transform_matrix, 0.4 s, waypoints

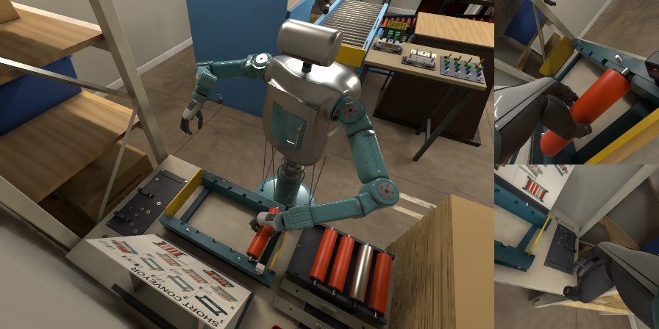R 479 -243 235, -1 -1 -100, 100 -1 -1, 34, tips 15 23 124, 21 71 125, 4 72 125. L 514 275 88, 9 3 -100, -37 93 0, 43, tips 15 -18 125, 22 -75 125, 4 -76 125. Base. Camera 831 527 941, -43 -49 -76, -76 65 1
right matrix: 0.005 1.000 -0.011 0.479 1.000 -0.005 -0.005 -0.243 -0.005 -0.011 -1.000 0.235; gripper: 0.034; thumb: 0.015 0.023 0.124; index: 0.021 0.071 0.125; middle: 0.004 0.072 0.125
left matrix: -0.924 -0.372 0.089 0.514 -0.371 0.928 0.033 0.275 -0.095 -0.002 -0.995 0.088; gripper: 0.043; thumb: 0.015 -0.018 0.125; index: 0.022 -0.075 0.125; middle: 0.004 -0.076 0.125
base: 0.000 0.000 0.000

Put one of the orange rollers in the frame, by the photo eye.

right matrix: 0.005 1.000 -0.010 0.479 1.000 -0.005 -0.005 -0.243 -0.005 -0.010 -1.000 0.235; thumb: 0.015 0.022 0.124; middle: 0.004 0.071 0.125
left matrix: -0.920 -0.380 0.097 0.514 -0.379 0.925 0.036 0.274 -0.103 -0.004 -0.995 0.078; gripper: 0.028; thumb: 0.020 -0.060 0.109; index: 0.021 -0.047 0.116; middle: 0.005 -0.060 0.121
